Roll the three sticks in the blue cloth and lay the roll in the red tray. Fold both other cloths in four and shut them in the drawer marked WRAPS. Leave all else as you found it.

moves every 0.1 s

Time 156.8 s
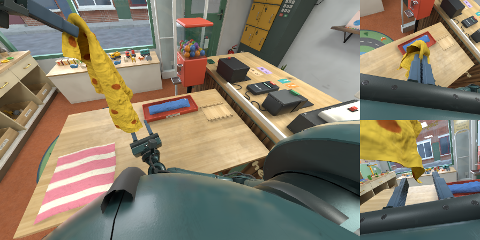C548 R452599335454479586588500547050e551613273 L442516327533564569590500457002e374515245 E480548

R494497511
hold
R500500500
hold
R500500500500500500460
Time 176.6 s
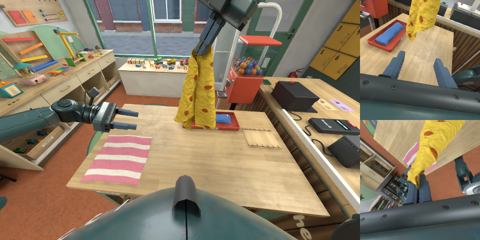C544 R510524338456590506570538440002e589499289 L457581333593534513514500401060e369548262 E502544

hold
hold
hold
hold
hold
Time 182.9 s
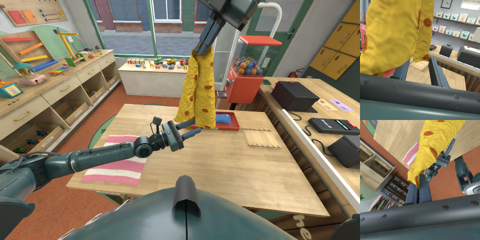C544 R510524338456590506570538440002e589499289 L517586332592490538539500408038e396582282 E502544

L509499504
L509499504
hold
L502500501
hold
hold
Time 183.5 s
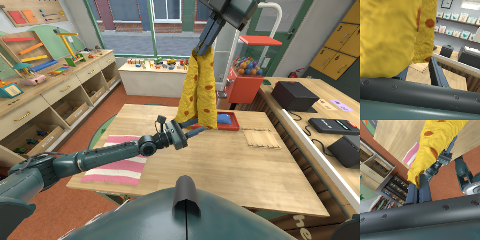C544 R510524338456590506570538440002e589499289 L520586333592490538539500408038e400585283 E502544

hold
hold
hold
L500500500500500500462
hold
hold
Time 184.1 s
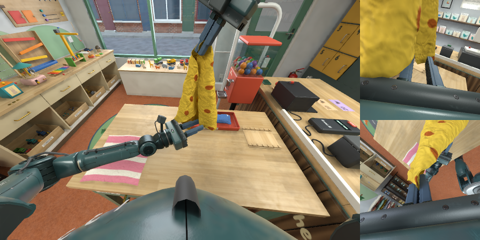C544 R510524338456590506570538440002e589499289 L520586333592490539539500408019e400585283 E502544

hold
hold
hold
hold
hold
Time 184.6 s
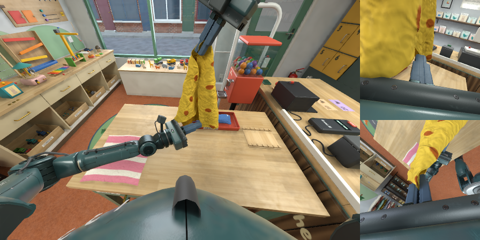C544 R510524338456590506570538440002e589499289 L520586333592490539539500408000e400585283 E502544

hold
hold
L495501498500500500510
L490501496500500500520
L488501495
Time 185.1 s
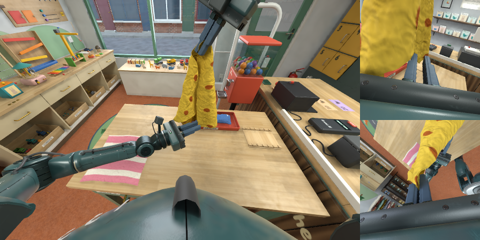C544 R510524338456590506570538440002e589499289 L518586332592490539539500408013e398583283 E502544

L488501495500500500517
L489501495
L490500496500500500510
L493500499
L496501502500500500509
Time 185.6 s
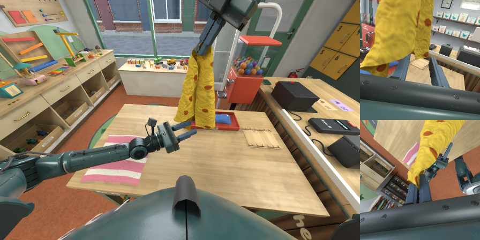C544 R510524338456590506570538440002e589499289 L512586330592490539539500408043e393580281 E502544

L498501504
L499500504500500500509
L499500503
L499500503
hold
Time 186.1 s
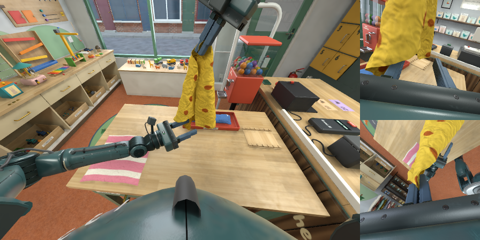C544 R510524338456590506570538440002e589499289 L511586332592490539539500408056e392578282 E502544

hold
hold
hold
hold
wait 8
L504500501
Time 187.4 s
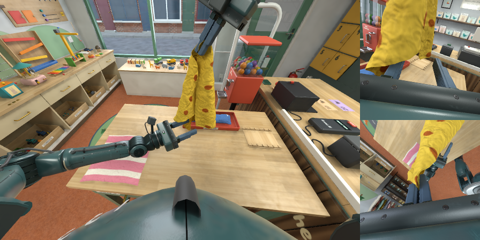C544 R510524338456590506570538440002e589499289 L511586332592490539539500408056e392578282 E502544

L508500503
L510500504
L510499503
L510499503e508503505
L510500503e508503505
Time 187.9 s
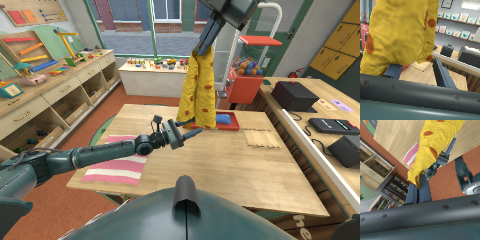C544 R510524338456590506570538440002e589499289 L516586334592490538539500408056e397581284 E502544

L509500504
L509500503
hold
L502500500
hold
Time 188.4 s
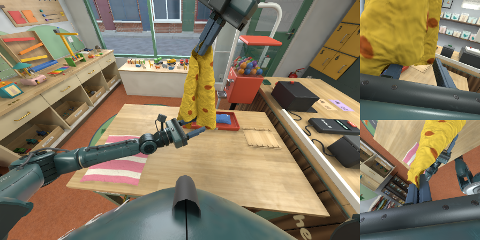C544 R510524338456590506570538440002e589499289 L520586335592490539539500408056e400582286 E502544

hold
hold
hold
hold
hold
hold
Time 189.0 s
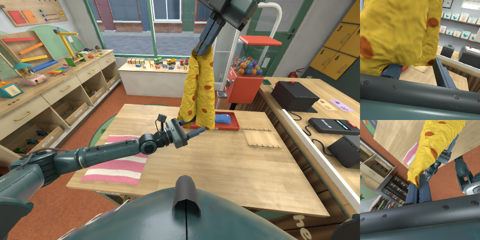C544 R510524338456590506570538440002e589499289 L520586335592490539539500408056e400583285 E502544

hold
hold
hold
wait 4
L503500500500500500494
L505500501500500500485
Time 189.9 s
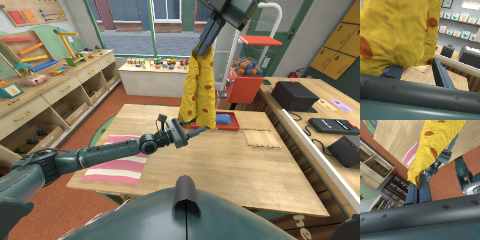C544 R510524338456590506570538440002e589499289 L521586335592490539539500408047e400583285 E502544

L504499501
L502499500
hold
hold
hold
L500500500500500500492
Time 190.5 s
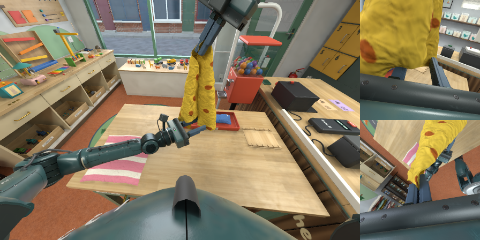C544 R510524338456590506570538440002e589499289 L521586335592490539539500408041e401584285 E502544

hold
hold
hold
L500500500500500500492
hold
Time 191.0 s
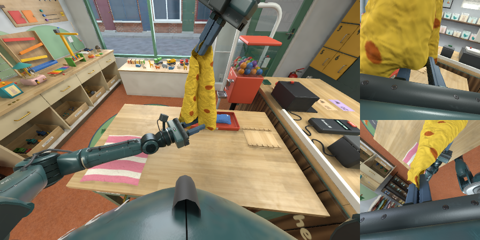C544 R510524338456590506570538440002e589499289 L521586335592490539539500408025e401584285 E502544

hold
hold
L500500500500500500491
hold
hold
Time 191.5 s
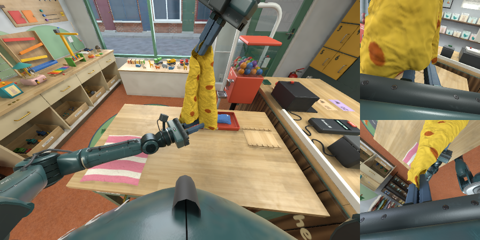C544 R510524338456590506570538440002e589499289 L521586335592490539539500408016e401584285 E502544

hold
L500500500500500500493
hold
hold
hold
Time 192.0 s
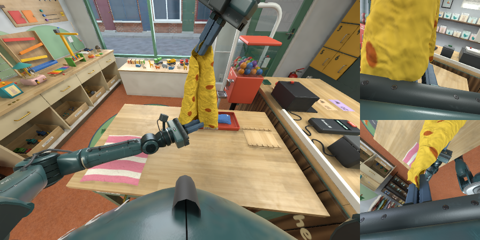C544 R510524338456590506570538440002e589499289 L521586335592490539539500408008e401584285 E502544

L500500500500500500495
hold
hold
hold
hold
hold
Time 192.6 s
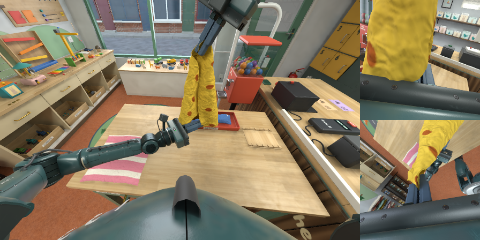C544 R510524338456590506570538440002e589499289 L521586335592490539539500408002e401584285 E502544

hold
hold
hold
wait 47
R503501499498503503500 L494499496499501503500
R506502499496506506500 L489498491498503506500
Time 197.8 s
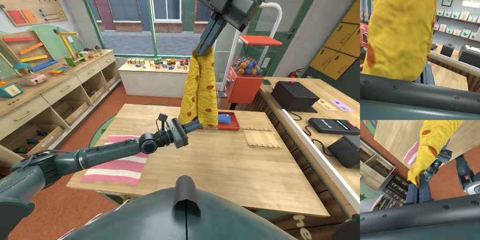C544 R511524338454589506567539437002e590499289 L520586334592493538538500407002e400584285 E502544

R508502498496507507500 L486497489498504507500
R507502498496507507500 L486496489498504507500
R506502499495507507500 L486496490497503507500
R506502499495507507500 L487496490497503507500
R507502498496507507500 L487497489497503507500
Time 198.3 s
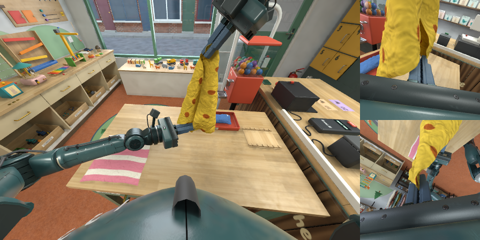C544 R515525337443582505553541426002e598503286 L512584328595507532532500405002e392578281 E502544

R508502498496507507500 L486496489498503507500
R507501499496507507500 L486497489498503507500
R507502499495506507500 L486497490497504507500
R508505498495506507500 L486493495497504508500
R510508498495505508500 L486490501498504509500
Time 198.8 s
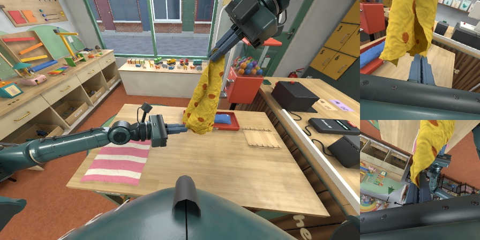C544 R519527336434575506538541417002e606508283 L504581324594522525526500403002e384568280 E502544

R511509497495504509500 L486489502499504509500e492478502
R511509497495504508500 L486490503498504509500
R510509497495504508500 L486490503498504509500
R510509498495504508500 L485489503498504509500
R510510498495504508500 L485489503498504510500
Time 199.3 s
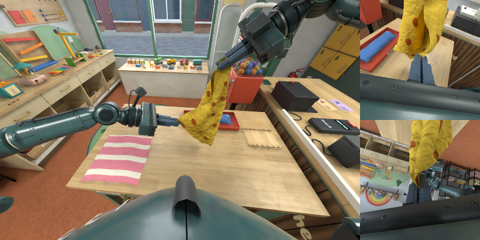C544 R525532335423564505525537411002e614516278 L496576326590539518519501402002e380558280 E502544

R510509498494504508500 L485489502498504510500
R511509498494504508500 L485489502498504509500
R511509498495505508500 L485489503498504509500
R511509497495505508500 L485489503498504509500
R511509498495504508500 L485489502499504510500
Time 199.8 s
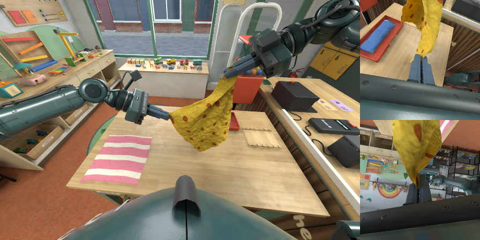C544 R530537334415552506512531406002e620524272 L488570327583555510512500401002e379552281 E502544

R508513498494503509500 L487490504499504511500
R506517498494502509500 L491490506499504512500
R506519499494502510500 L493490507499504512500
R506519499494501510500 L493490506500504512500
R506519498494501509500 L492490506500504513500
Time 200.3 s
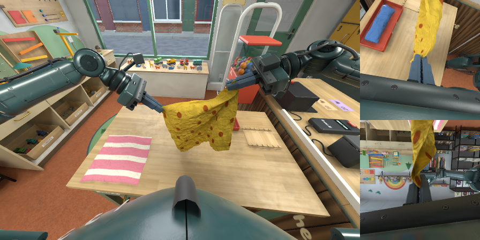C544 R534546333407537504505522402002e624532267 L483564330569572504504501400002e383545287 E502544

R506518498494502509500 L491490506499504513500
R506519498494502510500 L491490506499503513500e512482514
R506519499494502510500 L492490506500503512500e511481511
R506518499494501509500 L492489506500504512500
R505517499494501508500 L492490506500504512500
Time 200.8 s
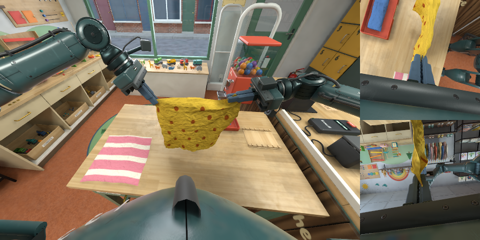C544 R537556332402520503499511401002e626540264 L478559333551586499498500400002e389536294 E502544

R504511499496501505500 L495494504500502508500
R502504500
hold
hold
hold
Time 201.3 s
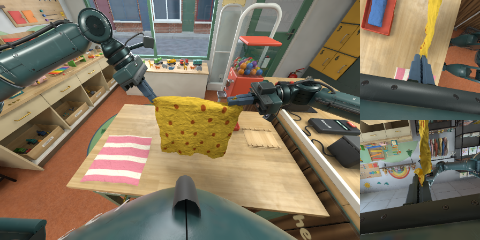C544 R538558332402517504498508400002e627542263 L477558334547588498497500400002e392534296 E502544

hold
hold
hold
hold
hold
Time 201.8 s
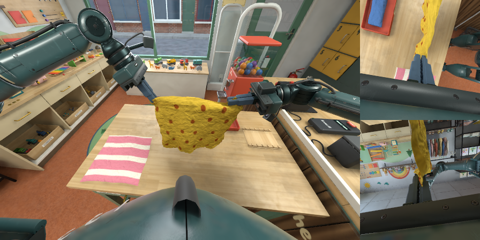C544 R538558332402518504498508400002e627542263 L477558334547588499497500400002e392534296 E502544

hold
hold
hold
hold
hold
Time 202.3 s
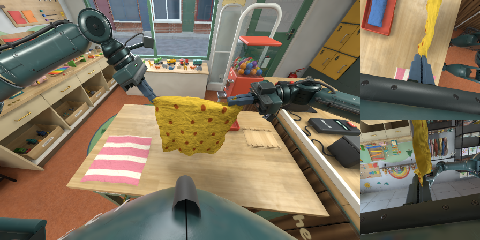C544 R538558332402518504498508400002e627542263 L477558334547588499497500400002e392534296 E502544

hold
hold
hold
hold
hold
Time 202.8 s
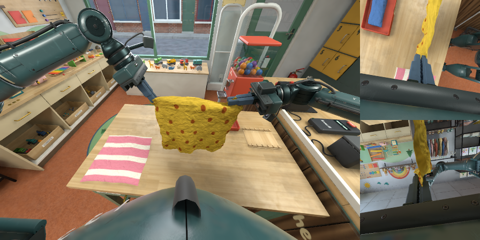C544 R538558332402518504498508400002e627542263 L477558334547588499497500400002e392534296 E502544

hold
hold
hold
hold
hold
